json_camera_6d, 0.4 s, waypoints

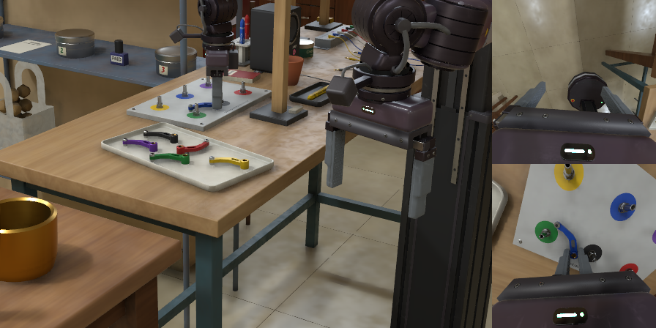R -63 -136 1789, -2 93 38, -3 -38 93, 15. L 153 32 977, -2 93 38, -71 -28 65, 110. Base. Camera 578, 2 -93 -38
{"right": {"position": [-0.063, -0.136, 1.789], "rotation": [-0.999, -0.005, -0.035, -0.030, -0.378, 0.925], "gripper": 0.015}, "left": {"position": [0.153, 0.032, 0.977], "rotation": [-0.703, 0.259, -0.662, -0.711, -0.276, 0.647], "gripper": 0.110}, "base": [0.000, 0.000, 0.000]}

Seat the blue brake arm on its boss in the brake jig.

{"right": {"position": [-0.067, -0.164, 1.782], "rotation": [-0.999, 0.000, -0.042, -0.039, -0.378, 0.925], "gripper": 0.000}, "left": {"position": [0.153, 0.032, 0.978], "rotation": [-0.703, 0.258, -0.663, -0.711, -0.277, 0.647], "gripper": 0.110}, "base": [0.000, 0.000, 0.000]}
